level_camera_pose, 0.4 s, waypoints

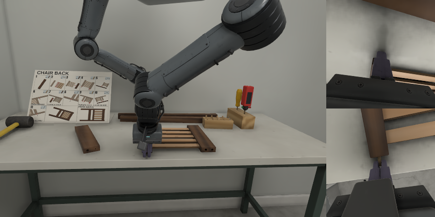R -48 333 640, -4 92 39, 100 0 10, 6. L -78 328 939, 2 97 -24, 99 0 10, 0. Base. Camera 349, 1 25 97, 100 -4 0
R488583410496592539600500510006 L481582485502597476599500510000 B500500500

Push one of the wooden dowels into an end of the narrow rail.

R488583411496591540600500510020 L482583487502597474600500510000
